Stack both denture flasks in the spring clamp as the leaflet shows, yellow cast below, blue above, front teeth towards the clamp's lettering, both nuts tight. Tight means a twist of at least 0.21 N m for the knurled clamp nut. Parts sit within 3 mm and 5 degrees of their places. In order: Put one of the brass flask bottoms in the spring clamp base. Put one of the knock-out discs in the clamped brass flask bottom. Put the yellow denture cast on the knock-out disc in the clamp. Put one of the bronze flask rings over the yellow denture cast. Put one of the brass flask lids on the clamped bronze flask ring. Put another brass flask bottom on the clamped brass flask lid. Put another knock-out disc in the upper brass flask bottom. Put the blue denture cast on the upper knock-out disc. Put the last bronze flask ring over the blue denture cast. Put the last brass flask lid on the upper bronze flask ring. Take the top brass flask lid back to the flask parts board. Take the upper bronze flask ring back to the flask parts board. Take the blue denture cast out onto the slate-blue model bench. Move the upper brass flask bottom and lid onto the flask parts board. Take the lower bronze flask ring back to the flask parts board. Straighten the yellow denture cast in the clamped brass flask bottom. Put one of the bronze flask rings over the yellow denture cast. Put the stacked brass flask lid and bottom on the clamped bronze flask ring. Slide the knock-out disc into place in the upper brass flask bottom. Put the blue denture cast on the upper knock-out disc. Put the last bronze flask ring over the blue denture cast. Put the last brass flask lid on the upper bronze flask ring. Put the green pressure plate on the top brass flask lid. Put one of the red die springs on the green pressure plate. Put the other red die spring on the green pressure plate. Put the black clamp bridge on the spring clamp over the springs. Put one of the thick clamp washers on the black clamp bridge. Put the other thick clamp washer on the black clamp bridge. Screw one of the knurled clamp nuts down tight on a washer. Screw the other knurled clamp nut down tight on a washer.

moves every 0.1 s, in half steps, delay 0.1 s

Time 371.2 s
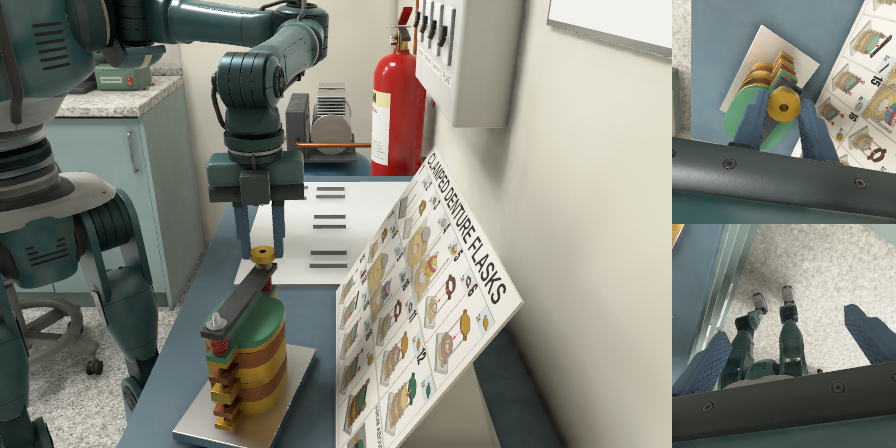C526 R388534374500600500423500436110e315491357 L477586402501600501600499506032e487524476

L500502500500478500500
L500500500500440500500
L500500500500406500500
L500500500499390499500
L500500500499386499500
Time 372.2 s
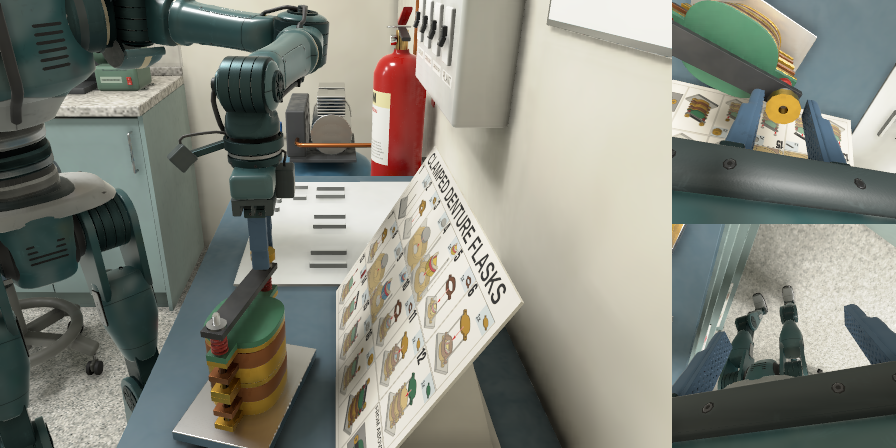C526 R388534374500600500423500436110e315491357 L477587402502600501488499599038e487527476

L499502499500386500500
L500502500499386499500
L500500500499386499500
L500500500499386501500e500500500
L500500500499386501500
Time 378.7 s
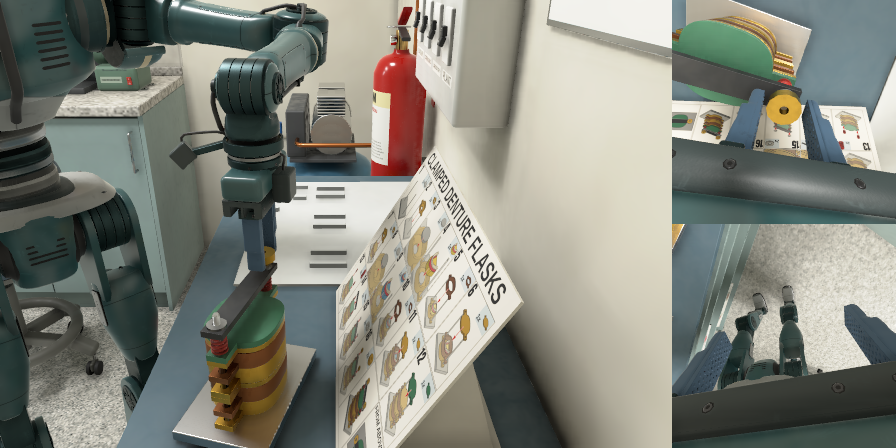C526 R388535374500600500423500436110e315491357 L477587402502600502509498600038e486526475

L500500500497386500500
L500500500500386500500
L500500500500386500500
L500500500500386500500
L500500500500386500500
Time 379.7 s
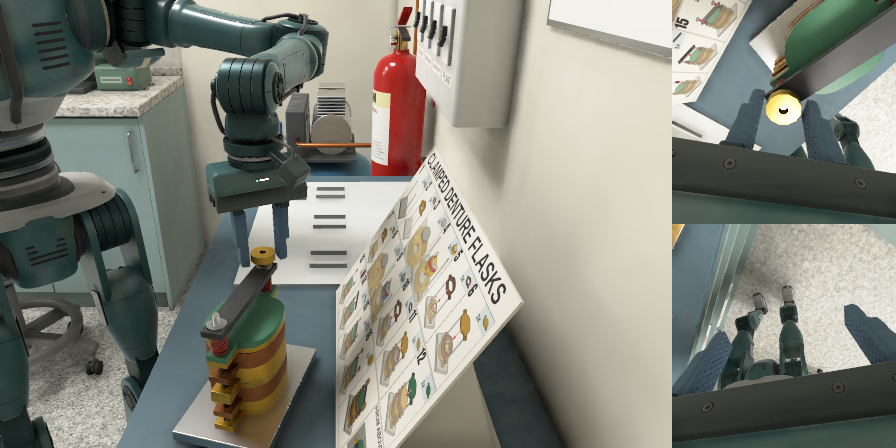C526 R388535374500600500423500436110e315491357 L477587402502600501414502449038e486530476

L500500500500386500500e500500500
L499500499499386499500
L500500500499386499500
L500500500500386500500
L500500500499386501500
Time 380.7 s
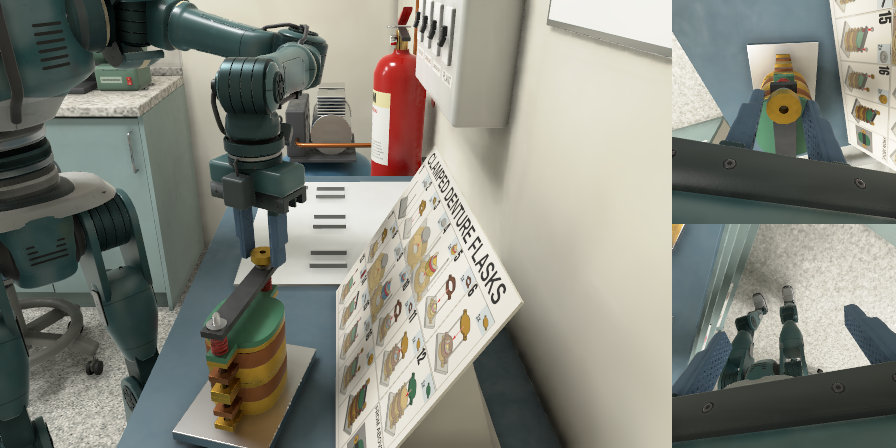C526 R388535374500600500423500436110e315491357 L477587402502600501588499453038e485534476

L500500500
hold
L500500500500502500462
L500500500500508500500
L500500500500522500500
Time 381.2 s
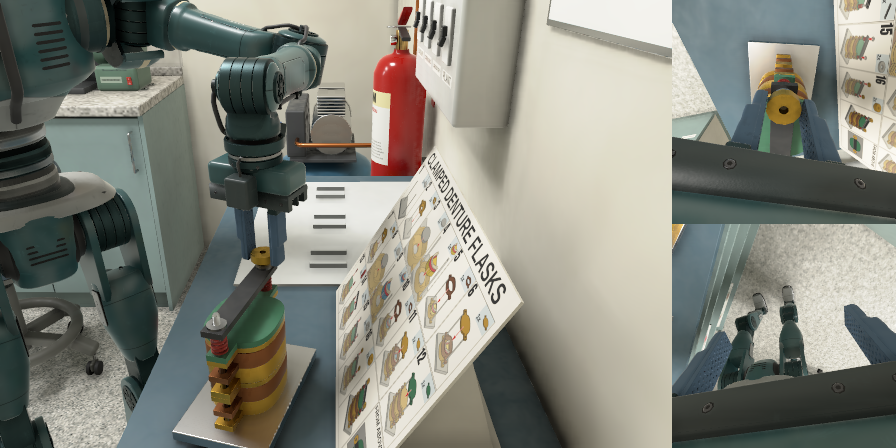C526 R388535374500600500423500436110e315491357 L477587402502600501590499456031e485534476

L500500500500558500500
L500500500501594499500
L500500500501612499500
L500500500501614501500
L500500500501614501500
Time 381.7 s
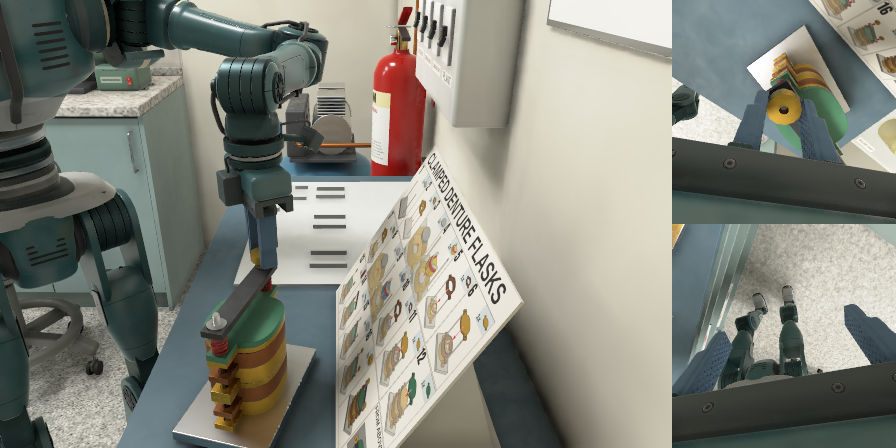C526 R388535374500600500423500436110e315491357 L477587402502600501535500406030e486533476

L500500500501614499500
L500500500501614499500
L500500500503614500500
L500500500503614500500e501486499
L500500500501614499500
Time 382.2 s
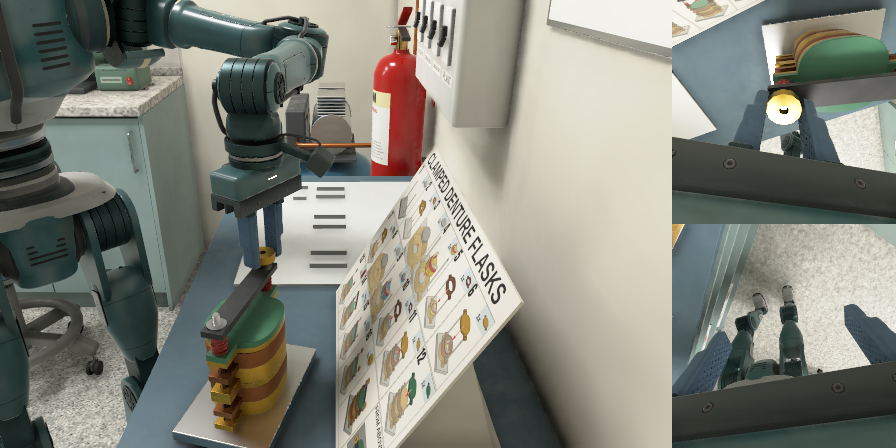C526 R388535374500600500423500436110e315491357 L477587402501600501433502426030e486531476

L500500500501614499500
L500500500501616499500
L500500500501616499500
L500500500501614499500
L500500500500614500500
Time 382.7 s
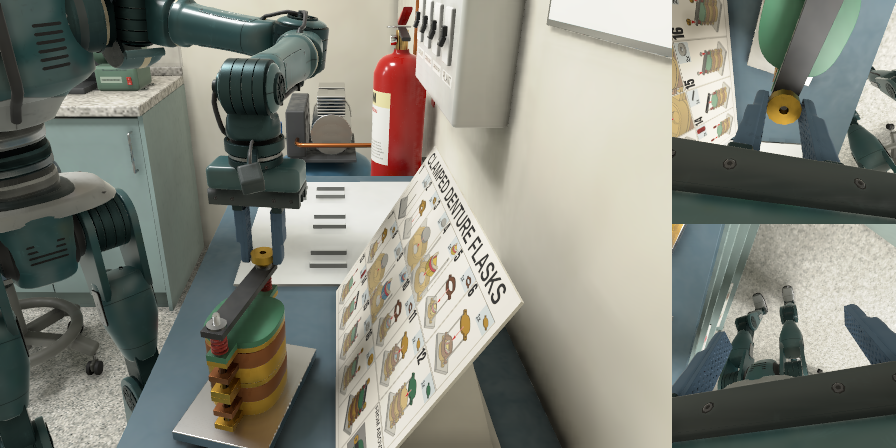C526 R388535374500600500423500436110e315491357 L477587402501600502404501526030e486529475

L500502500500614500500
L500502500500614500500
L500502500500614500500
L500502500500614500500
L500502500501614499500
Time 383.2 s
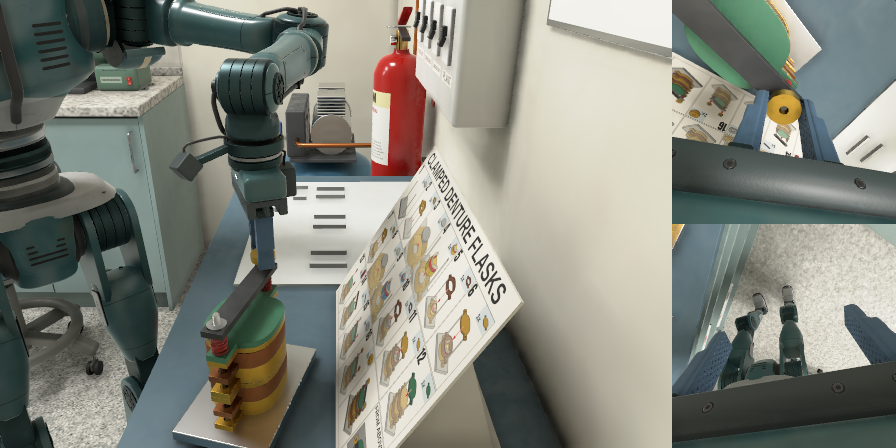C526 R388534374500600500423500436110e315491357 L477587402502600501479499598030e486527476

L500502500501616499500e500490497
L500502500503616500500
L500502500503614500500
L500502500501614499500
L500502500501614499500
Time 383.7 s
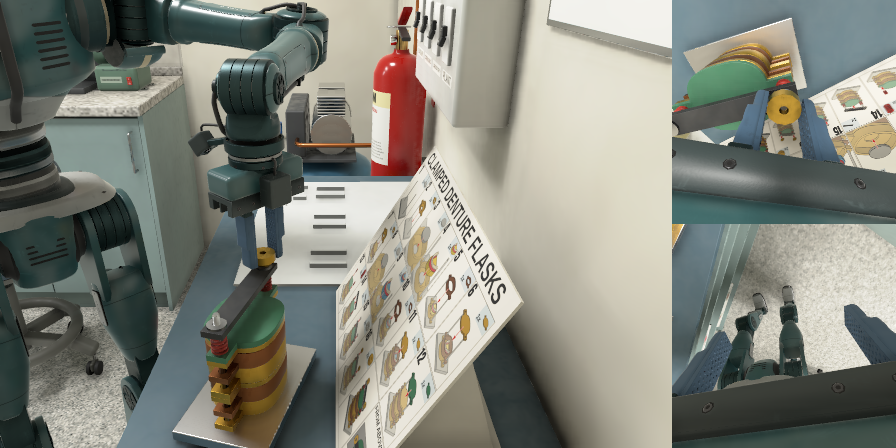C526 R388535374500600500423500436110e315491357 L477587402501600501578498563030e487526476

L500502500501606499500
L500502500501566499500
L500500500501522499500
hold
hold
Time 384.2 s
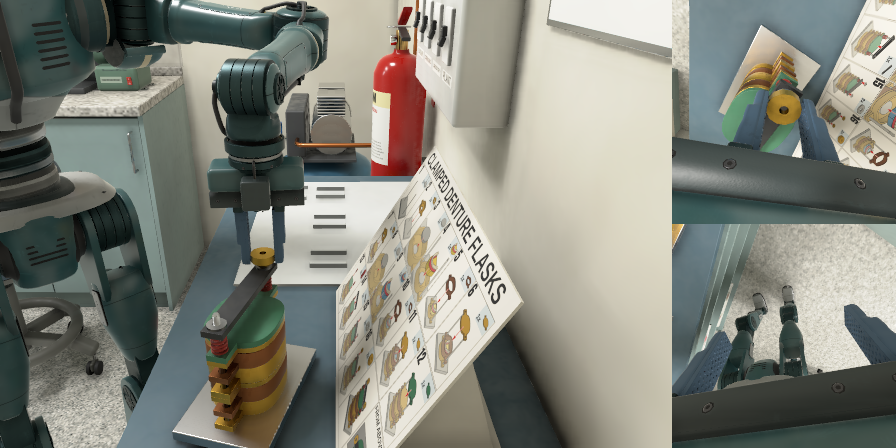C526 R388535374500600500423500436110e315491357 L477587402501600501600499506030e487525476

L500500500500492500510
L500500500500478500508
L500500500500442500500
L500500500500404500500
L500500500500388500500
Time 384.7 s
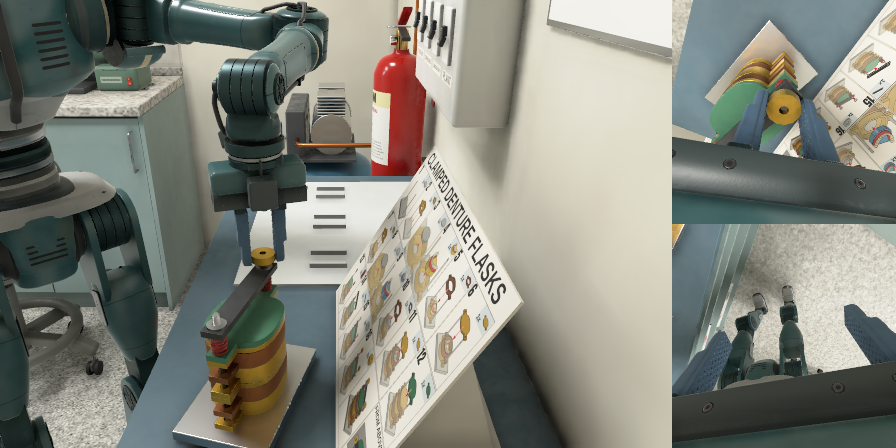C526 R388535374500600500423500436110e315491357 L477587402501600501593498537035e487526476

L500500500500386500500
L500500500499386499500
L500500500499386499500e500498497
L500500500500386500500
L501500499500386500500
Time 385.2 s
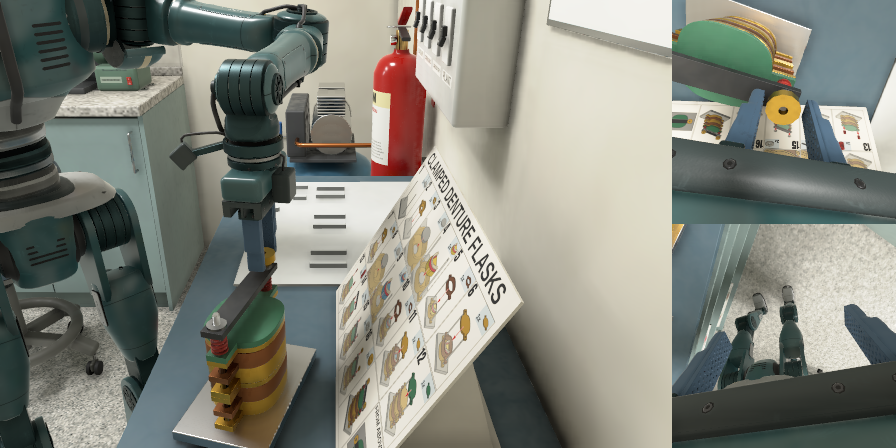C526 R388535374500600500423500436110e315491357 L477587402502600502509498600038e487526475

L500502500497386500500
L500500500497386500500
L500498500500386500500
L500500500500386500500
L500502500500386500500
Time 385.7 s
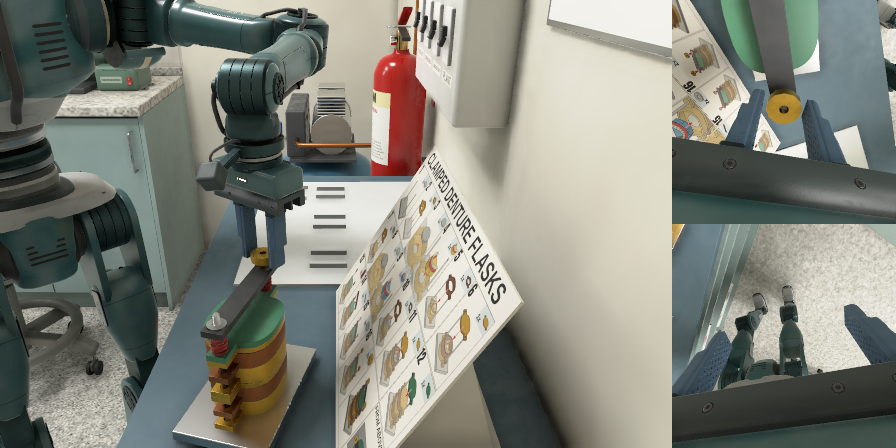C526 R388534374500600500423500436110e315491357 L477587402502600502416501554038e486528475

L500500500500386500500
L500500500499386499500
L500500500499386499500
L500500500500386500500
L500500500499386501500
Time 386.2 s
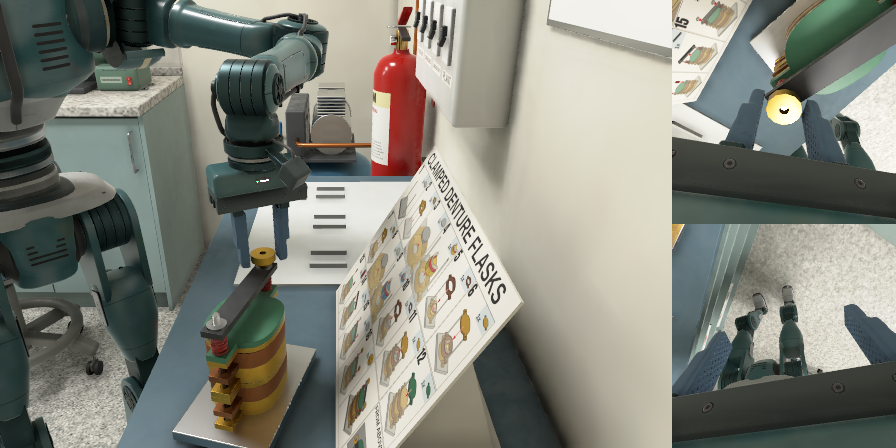C526 R388535374500600500423500436110e315491357 L477587402502600502414502449038e486530476

L500500500499386499500
L500500500499386499500
L499500499500386500500e499502499
L500500500500386500500
L500500500500386500500
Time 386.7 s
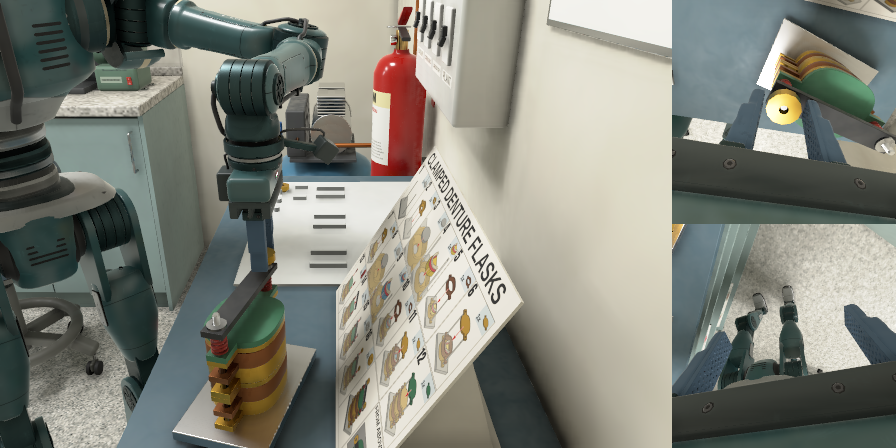C526 R388534374500600500423500436110e315491357 L477587402502600502506502400038e486532476

L501500501499386501500
L501500501499386499500
L500500500499394499500
L499500499500434500500
hold
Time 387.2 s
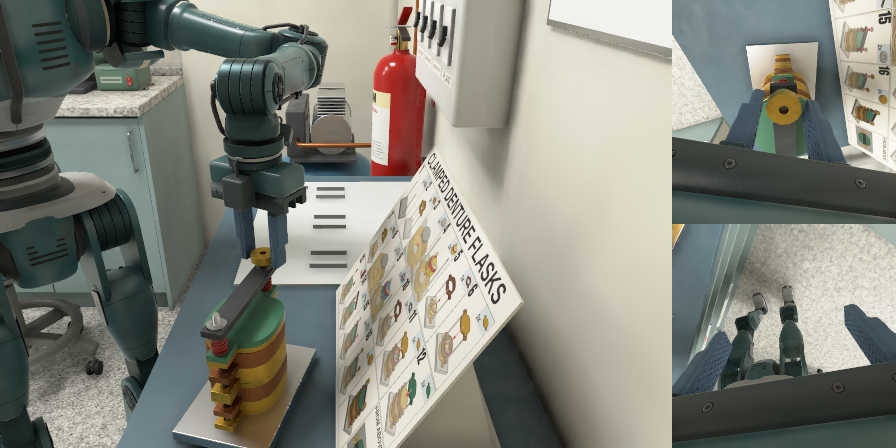C526 R388535374500600500423500436110e315491357 L477587402502600501588499453038e485534476

L500500500500496500500
hold
hold
L501500501500510500462
L501500501500524500500
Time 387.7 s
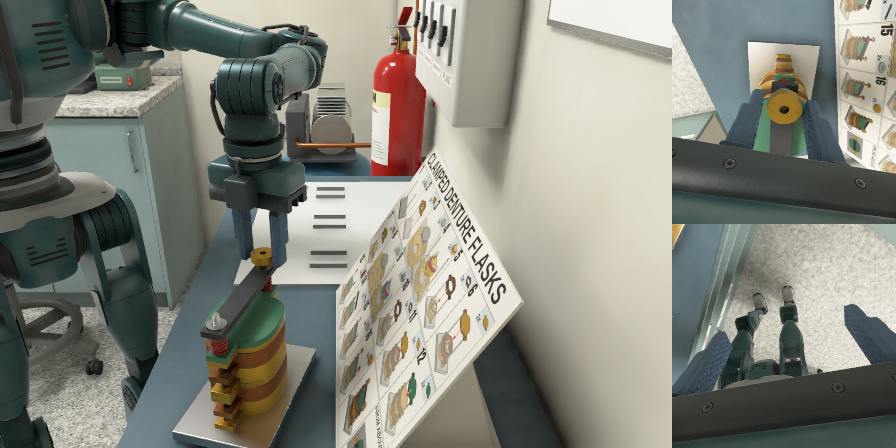C526 R388535374500600500423500436110e315491357 L477587402502600502590499456038e485534476

L500500500500560500500
L499500499501596501500
L500500500501610501500
L500500500500612500500
L500500500500614500500
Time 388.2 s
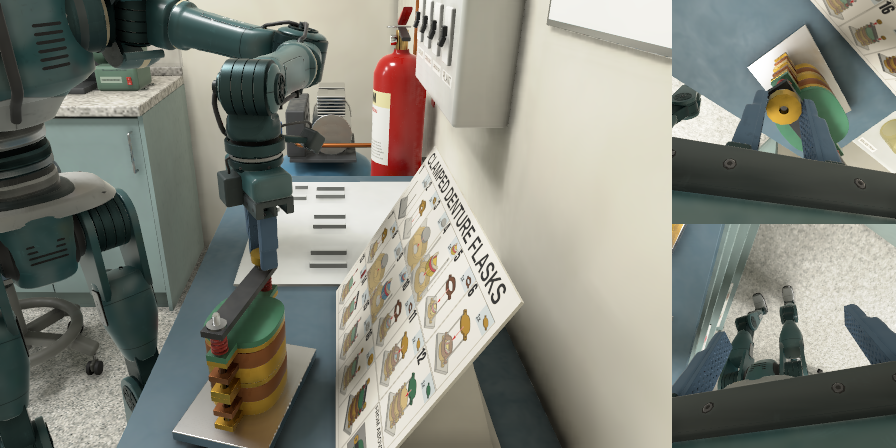C526 R388535374500600500423500436110e315491357 L477587402501600502535501406031e486533476

L500500500500614500500
L500500500500614500500e503486500
L500502500501616499500
L500502500501616499500
L500502500501614499500
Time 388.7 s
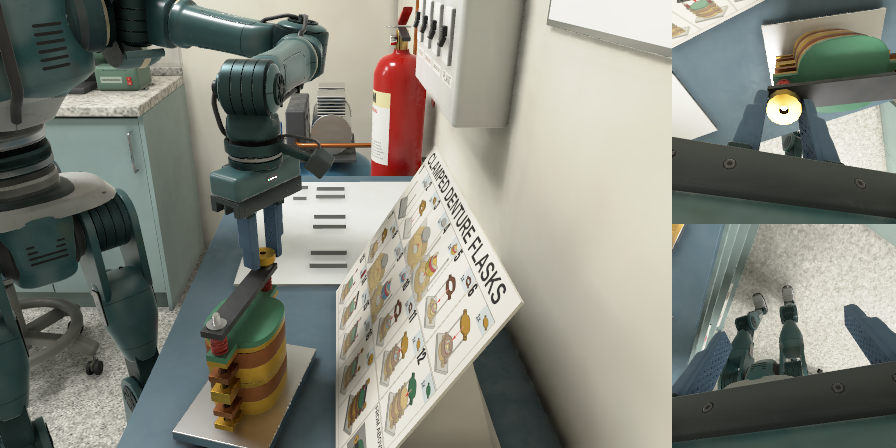C526 R388535374500600500423500436110e315491357 L477587402502600501432502427031e486530476

L500502500501614499500
L500502500501614499500
L500502500501614499500
L500502500501614499500
L500502500501614499500
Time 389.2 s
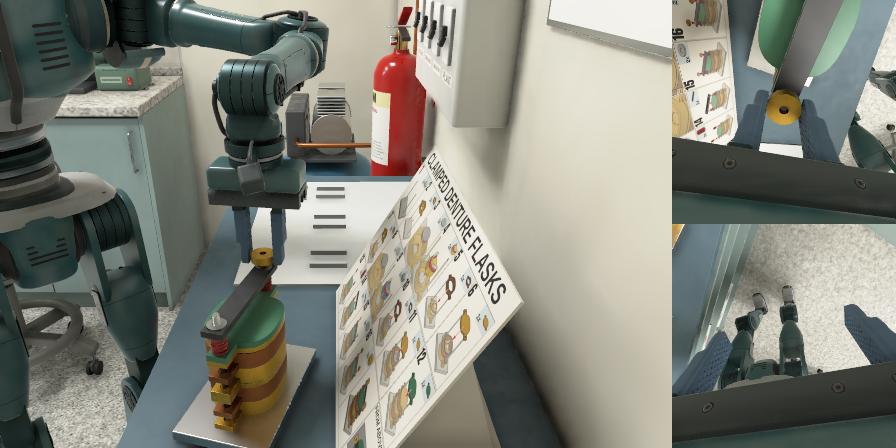C526 R388535374500600500423500436110e315491357 L477587402501600501404501527031e486529476

L500502500501616499500
L500502500501616499500
L500502500501614499500
L500502500500614500500
L500502500501614501500e501488501
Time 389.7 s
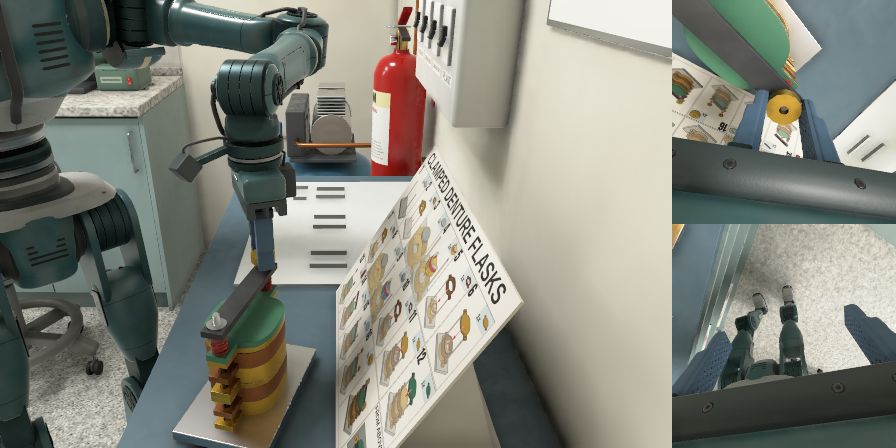C526 R388534374500600500423500436110e315491357 L477587402502600501480499598031e486527475

L500502500503614500500
L500502500503614500500
L500502500503614500500
L500502500501614499500
L500502500501614499500
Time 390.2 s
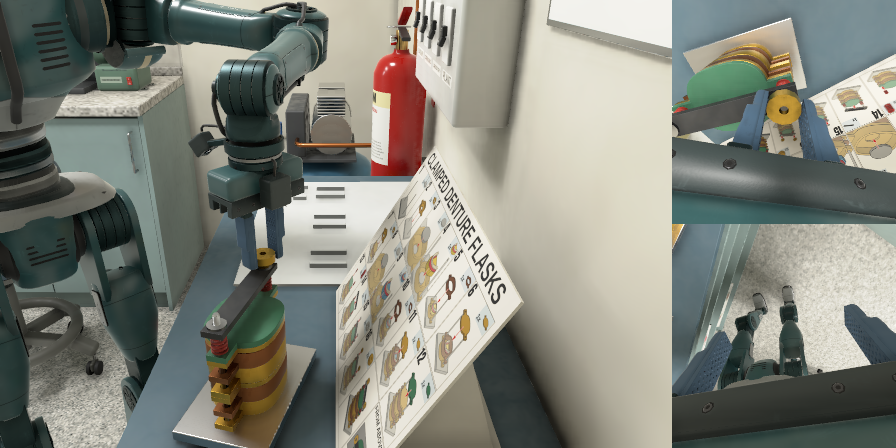C526 R388535374500600500423500436110e315491357 L477588402502600501578498563031e487526475

L500502500503608500500
L500502500501566499500
L500500500501522499500
hold
hold
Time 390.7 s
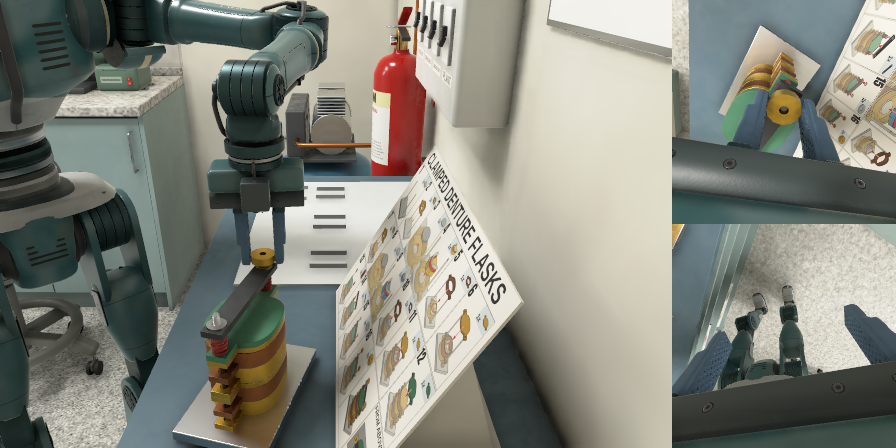C526 R388535374500600500423500436110e315491357 L477588402501600501600499505031e487525475

L500500500500492500510
L500500500500478500507
L500500500499440499500
L500500500499404499500
L500500500500390500500
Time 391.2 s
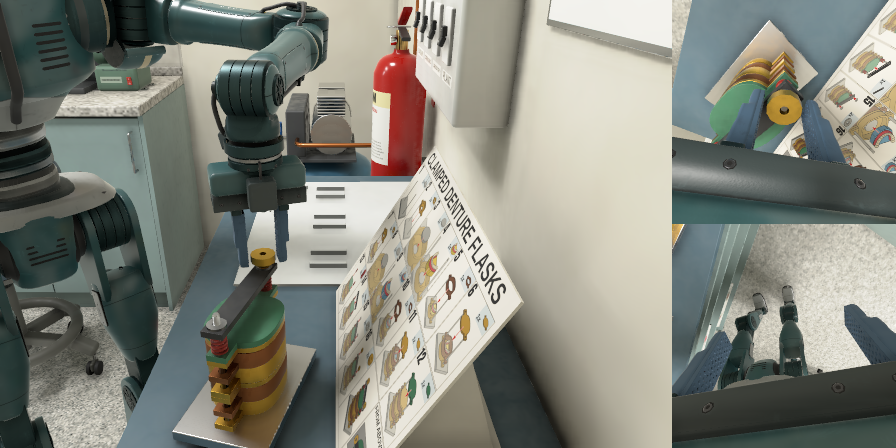C526 R388535374500600500423500436110e315491357 L477588402502600501593498537038e487525476

L500500500500386500500
L500500500500384500500
L500500500500386500500
L500500500499386499500e500500500
L500500500499386499500
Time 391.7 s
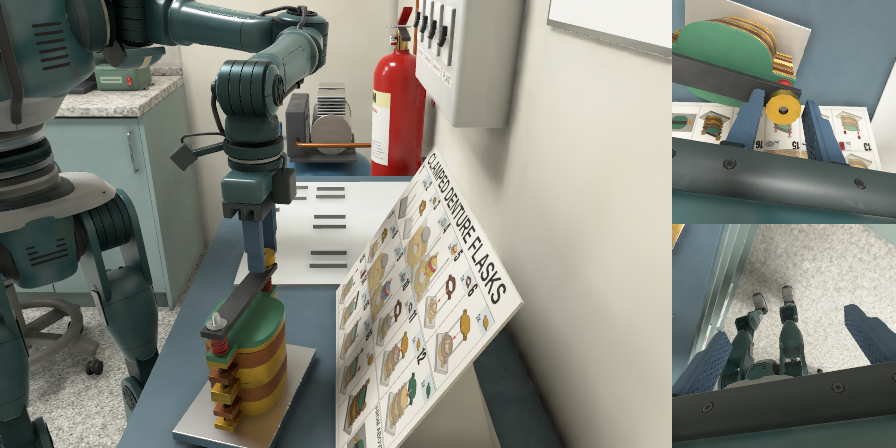C526 R388534374500600500423500436110e315491357 L477588402502600502510498599038e486527475

L501500499497386500500
L500500500499386501500
L500500500499386501500
L500500500500386500500
L500500500500384500500
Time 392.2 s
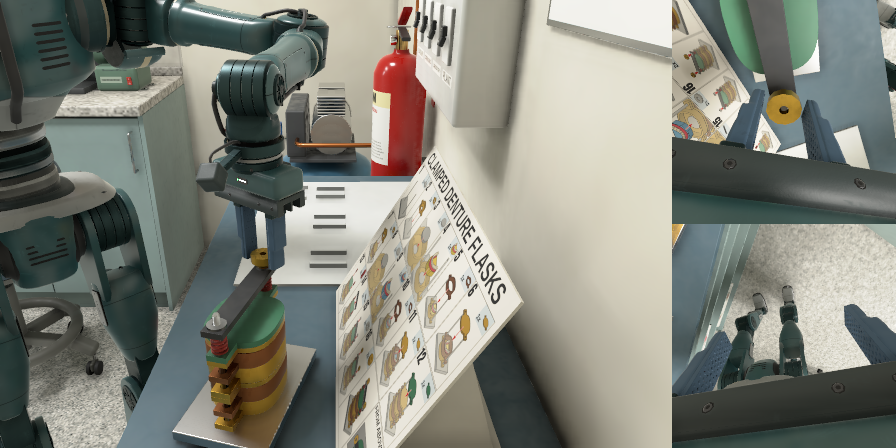C526 R388535374500600500423500436110e315491357 L477588402501600501416500554038e486528476

L500500500499384499500
L500500500499386499500
L500500500500386500500
L500500500500386500500e500500500
L500500500500386500500
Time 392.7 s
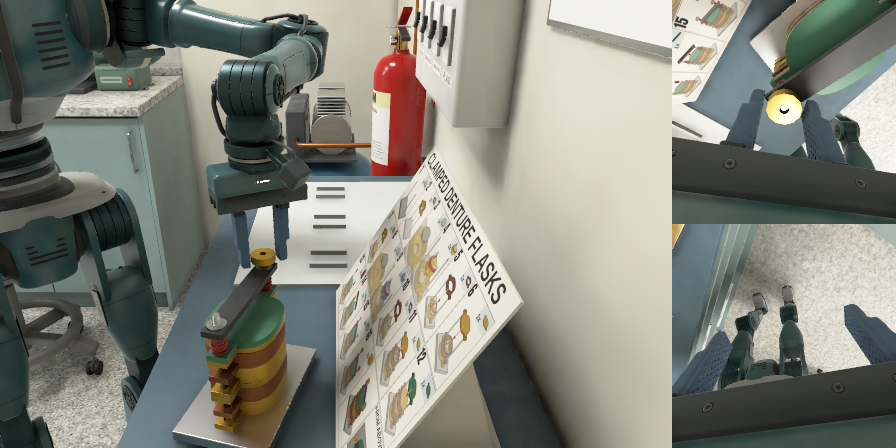C526 R388535374500600500423500436110e315491357 L477588402502600502414502449038e486530476

L500500500499386499500
L500502500499386499500
L500500500499386501500
L500500500499386501500
L500500500500386500500
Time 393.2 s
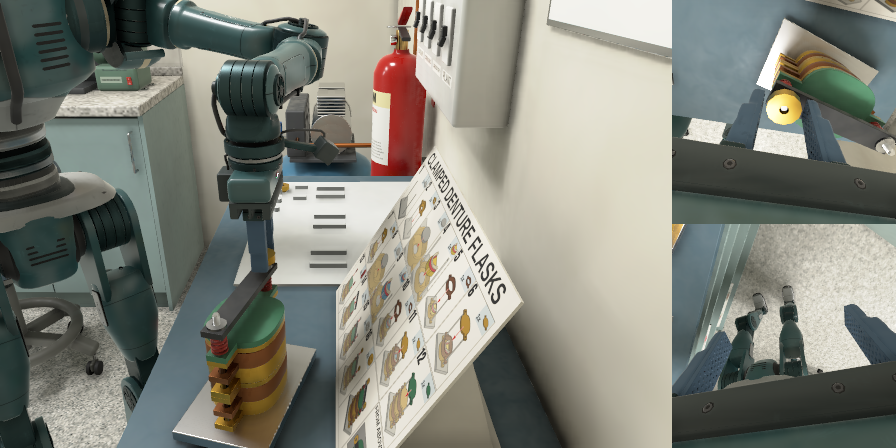C526 R388534374500600500423500436110e315491357 L477588402501600501506501400038e486531476

L500500500500386500500
L501500499499386499500
L500500500500394500500
L499500501500434500500
L500500500500478500500
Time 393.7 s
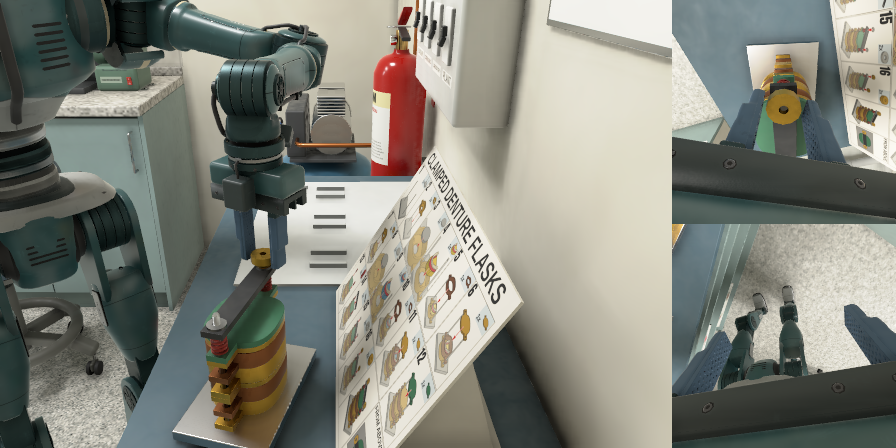C526 R388535374500600500423500436110e315491357 L477588402502600501588499453038e485534476

hold
L500500500500500500500
hold
L500500500500502500462
L501500501500508500500
L501500501500522500500
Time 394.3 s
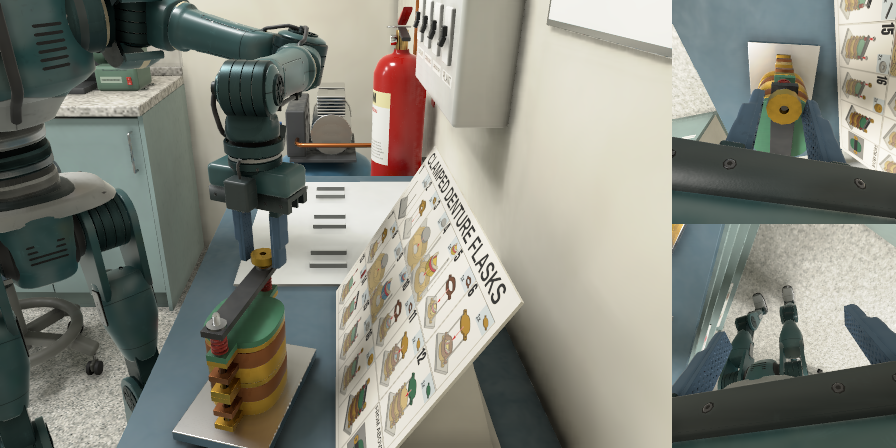C526 R388535374500600500423500436110e315491357 L477588402502600501590499456038e485534476

L500500500500558500500
L499500499500592500500
L499500499500606500500
L499500499501610499500
L499500499501612499500
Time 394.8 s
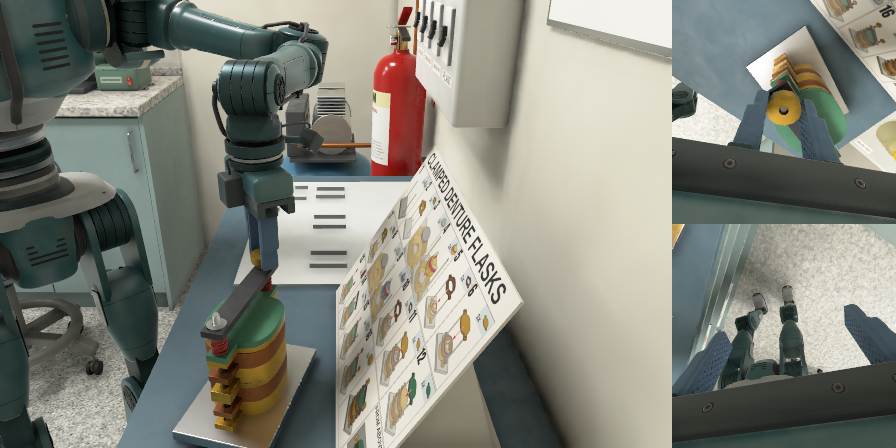C526 R388535374500600500423500436110e315491357 L477588402502600501538500407030e486533476

L500500500501612501500
L499500501501610501500e503484500
L499500501503610500500
L499500501501612499500
L499500501501610499500
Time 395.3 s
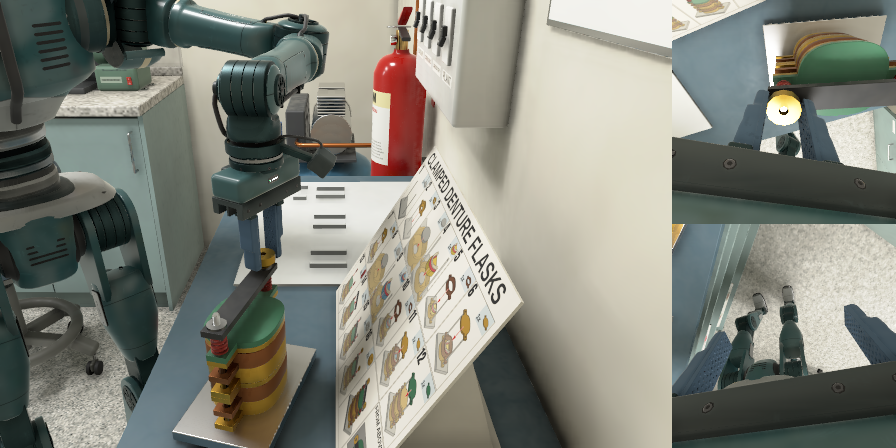C526 R388535374500600500423500436110e315491357 L477588402501600501437502422030e486530476

L499500501501610499500
L499500501501612499500
L499500501501612499500
L500500503503610497500
L500500503503610497500
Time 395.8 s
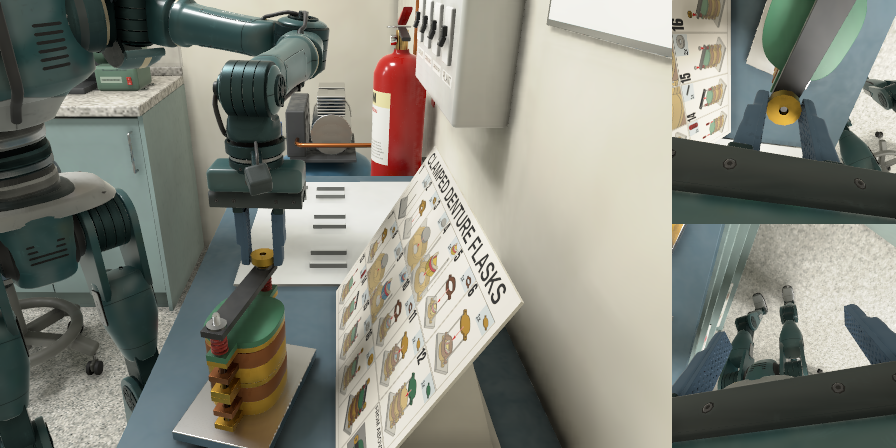C526 R388535374500600500423500436110e315491357 L477588402501600501402501518030e486529476

L501500501501610499500
L501500501501610499500
L501500501501610499500
L501500501501612499500
L501502501501614499500
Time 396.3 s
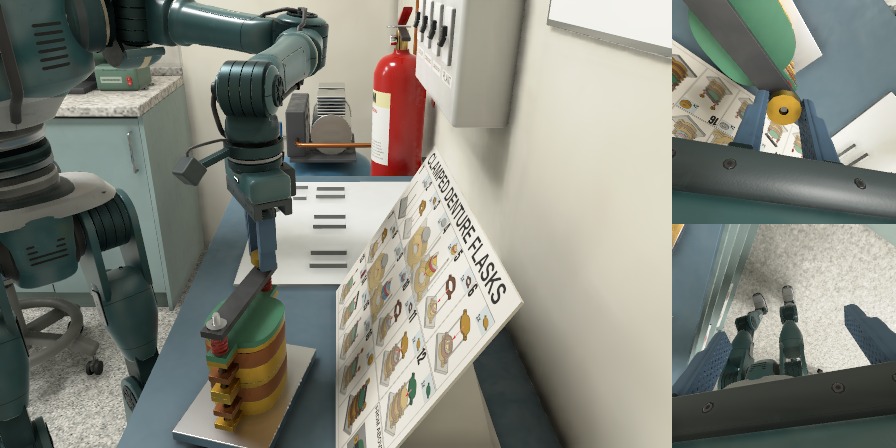C526 R388535374500600500423500436110e315491357 L477588402502600501466499594030e486528476

L500502500501614501500
L497500500501614501500
L500500500500614500500e501486499
L500500500501614499500
L500500500501614499500
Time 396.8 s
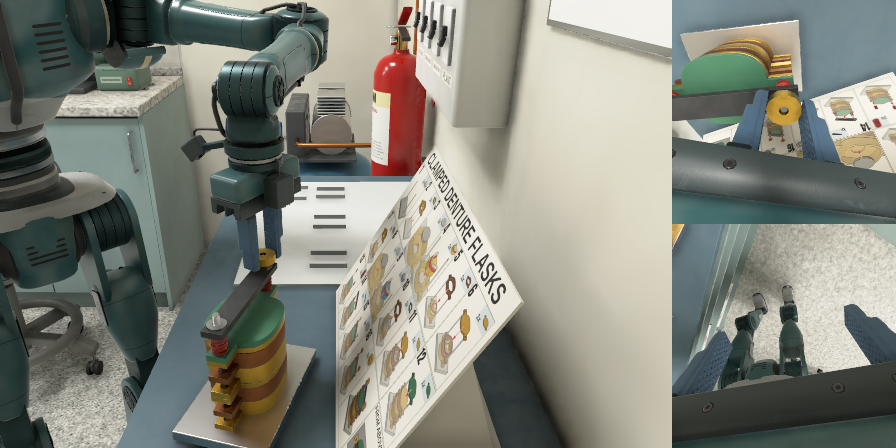C526 R388535374500600500423500436110e315491357 L477588402502600501566498575031e487526476

L500500500501604501500
L500500500501566501500
L500500500501524499500
hold
hold
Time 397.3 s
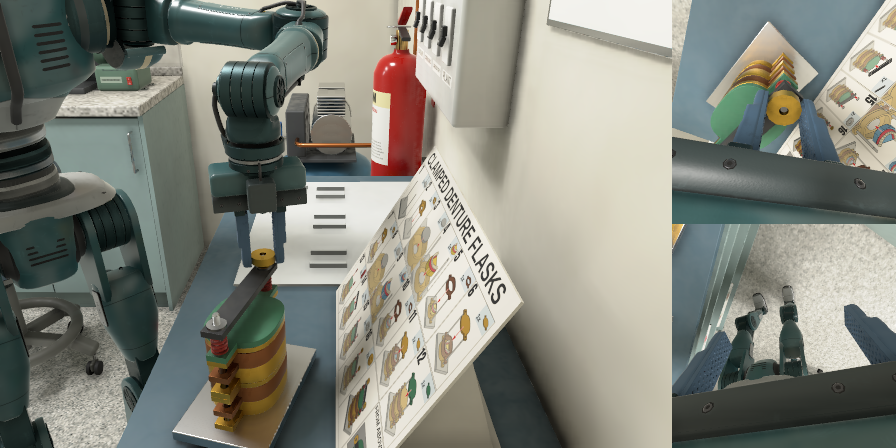C526 R388535374500600500423500436110e315491357 L477588402501600502597498524030e487525475

L499500499499502499510
L499500499499502499508
hold
hold
L501494501
L501480501
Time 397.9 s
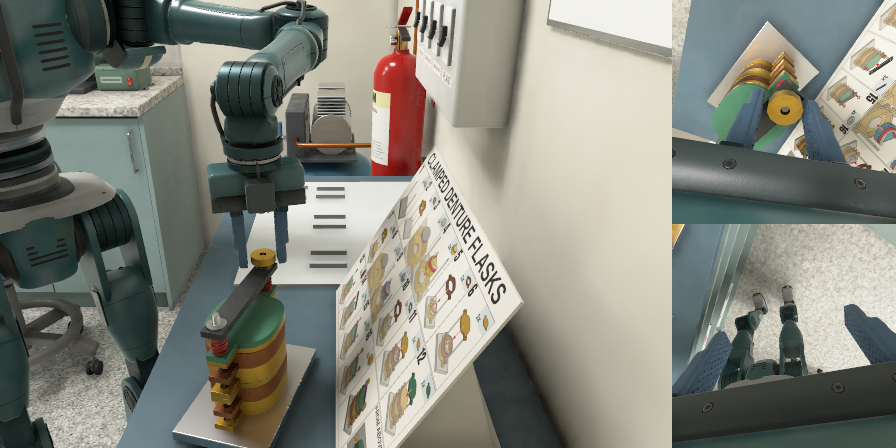C526 R388535374500600500423500436110e315491357 L477588402502600501597498523038e487525475

L499472517500496500500
L498472545501486501500
L497482573501476501500
L496500593500470500500
L496514605500466500500
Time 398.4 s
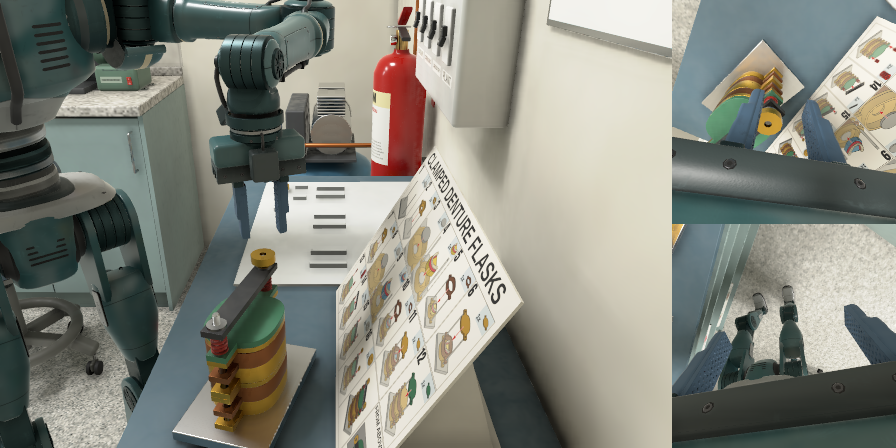C526 R388535374500600500423500436110e315491357 L476582414502600501593498536038e489522484

L495520606501462501500
L495522606501458501500
L495524606501456501500
L495526606501454501500
L495526603501452501500
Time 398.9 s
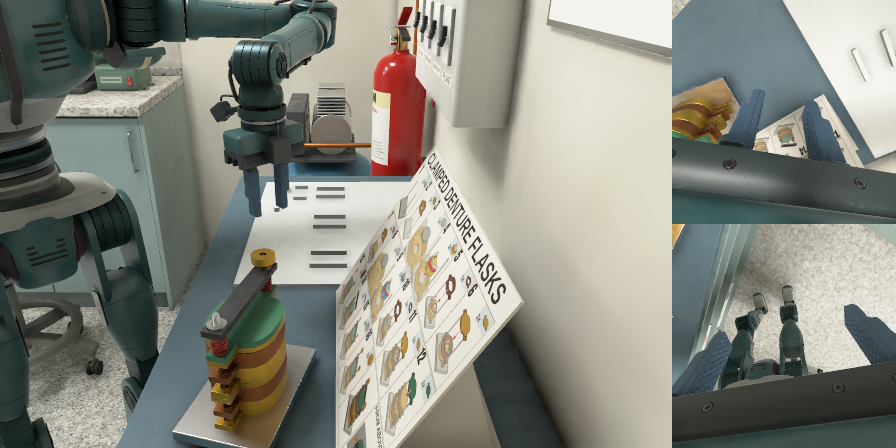C526 R388535374500600500423500436110e315491357 L475587443501600501573498569038e490524513

L495524603501450501500
L495526603500450500500
L495526603500448500500
L495526600501448501500
L495526600501448501500
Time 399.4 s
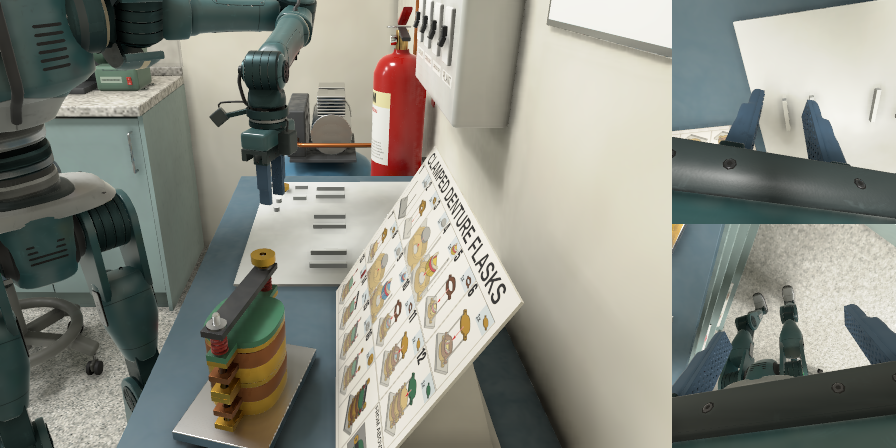C526 R388535374500600500423500436110e315491357 L473594472500600501531499595038e480522542

L496526602500448500500
L496526602499448501500e419466580
L496526602499448501500e414468572
L496526602500448500500
L496526602500450500500
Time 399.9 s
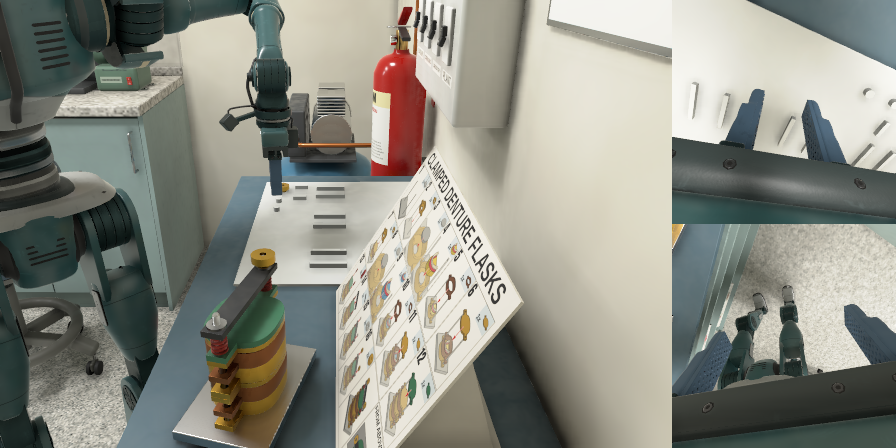C526 R388534374500600500423500436110e315491357 L471602501499600500481500598038e459513564

L498526600500452500500
L496526602500452500500e424474530
L498524603500454500500e428478523
L498524603500456500500e434484517
L496524602500458500500
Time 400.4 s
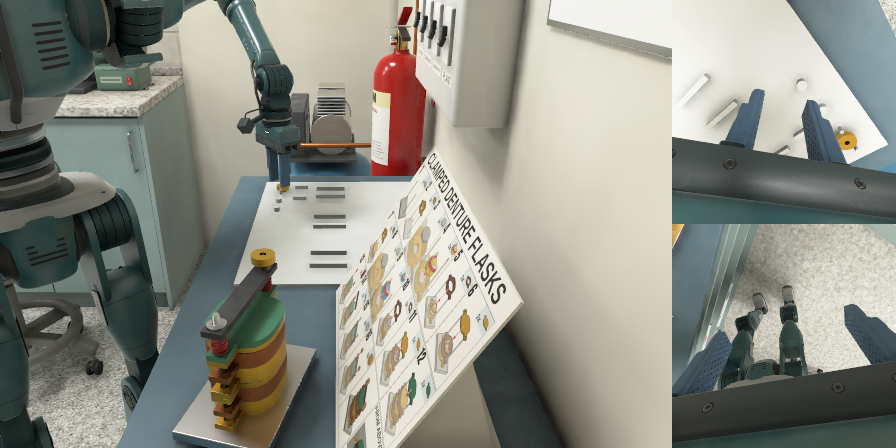C526 R388535374500600500423500436110e315491357 L470609530500600500439500579038e437504574

L496522602500462500500
L496520599500466500500e483472497
L497518590500470500500e509462489
L499512575501478501500e509476492
L500506550500486500500e502488496
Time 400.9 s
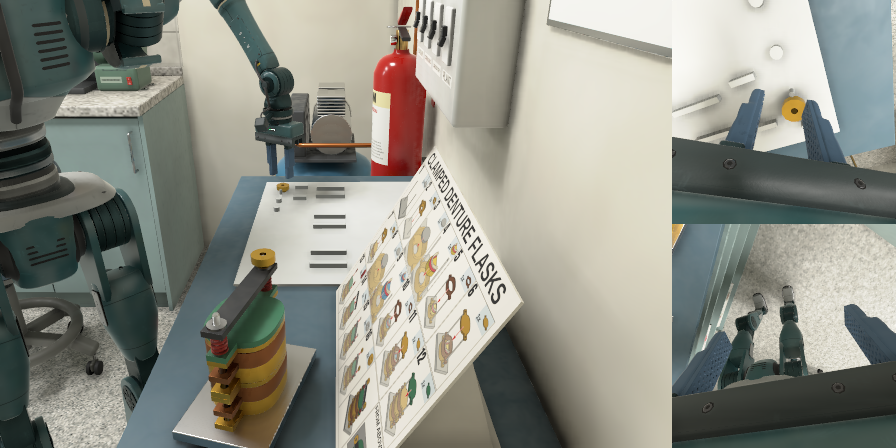C526 R388534374500600500423500436110e315491357 L468614557500600500417500555038e429498575

L498502527501492499500e504490496
L500500511
L501500501
hold
hold
L499510501
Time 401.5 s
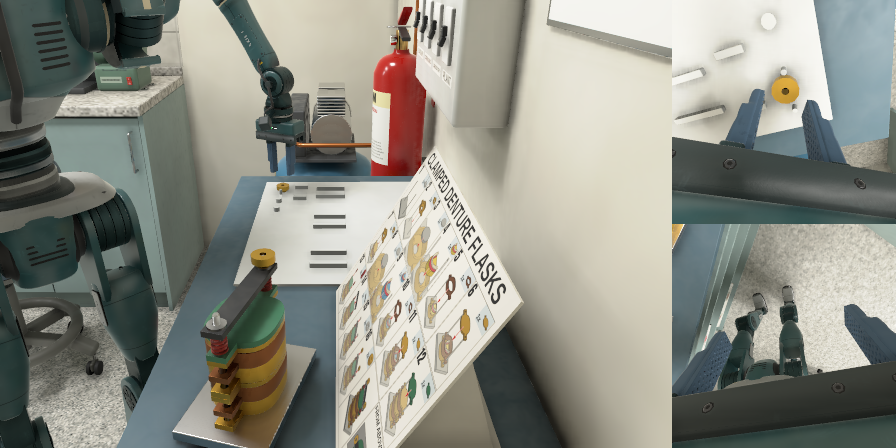C526 R388535374500600500423500436110e315491357 L468614562500600500414500551038e430496574

L498522504499500501500
L500532503
L500536500
L500530500
L500522500
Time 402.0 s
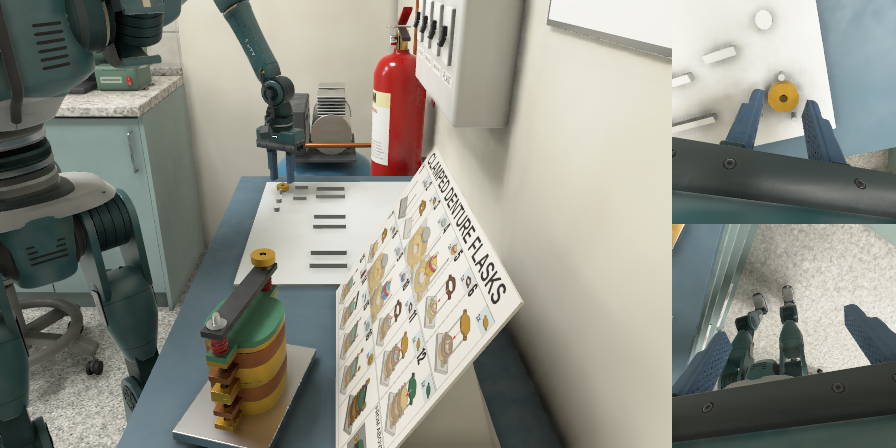C526 R388535374500600500423500436110e315491357 L468621563500600500414500551038e434500574

hold
hold
L500500500
hold
L500500500500500500462
hold
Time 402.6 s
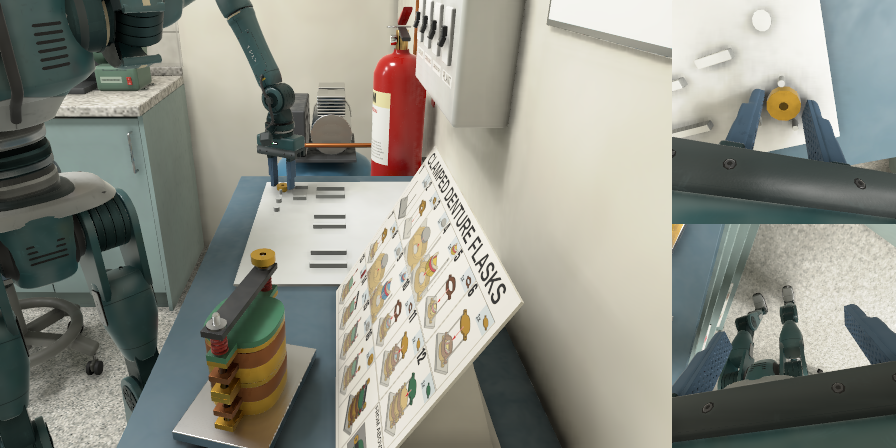C526 R388535374500600500423500436110e315491357 L468624563500600500414500551038e436502574

hold
hold
L500498500
L503488497
L507474493500496500500e483488502
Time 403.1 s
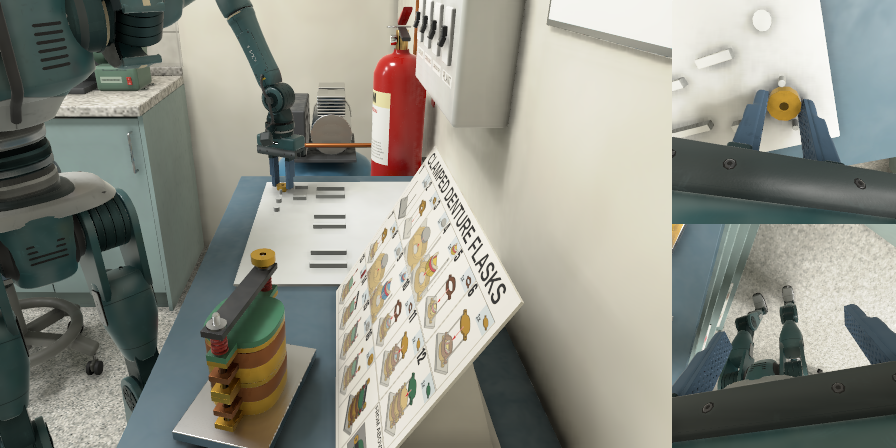C526 R388535374500600500423500436110e315491357 L468623563500600500414500551031e436502574

L516458477500490500500
L526446454500484500500
L524444432500478500500
L516448414499474501500e503486494
L511454406499470501500e510498496
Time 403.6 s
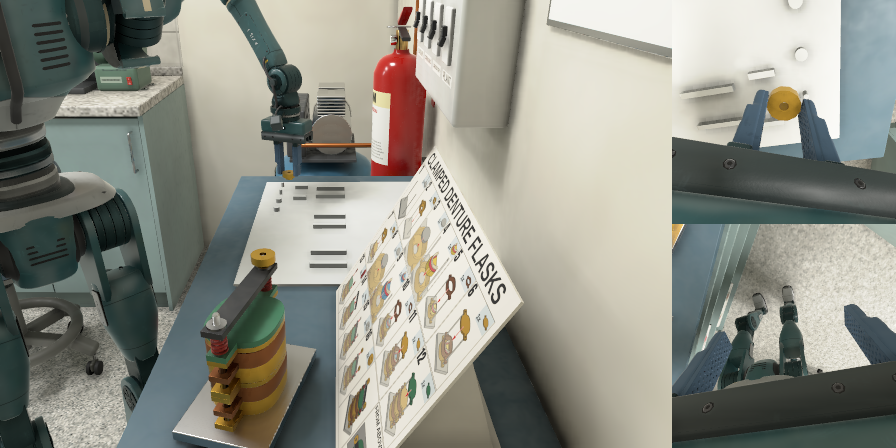C526 R388535374500600500423500436110e315491357 L473610550500600500407500538031e434496573

L508458403500468500500e520504495
L504462401501468501500e528512495
L501464401499466501500e531522493
L501466401499464501500e540528493
L498468401499464501500
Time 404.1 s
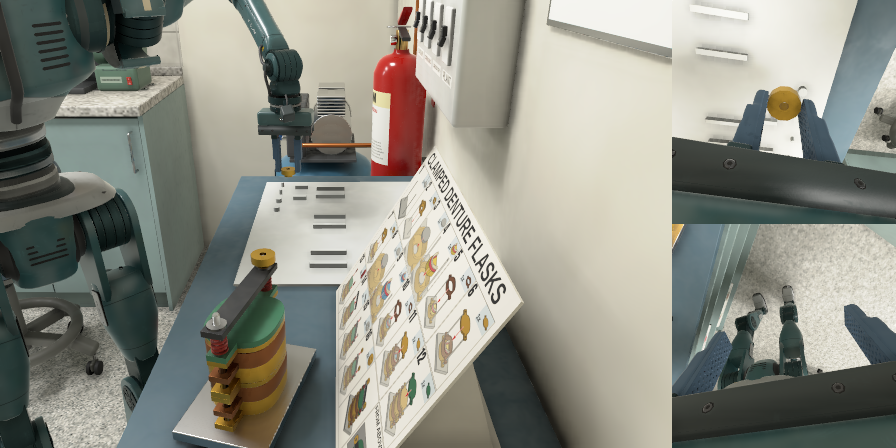C526 R388535374500600500423500436110e315491357 L475599523500600500400500507031e440497572

L499470402500464500500
L498474404501462501500
L498474407500462500500
L496474408500462500500
L495476409499462501500
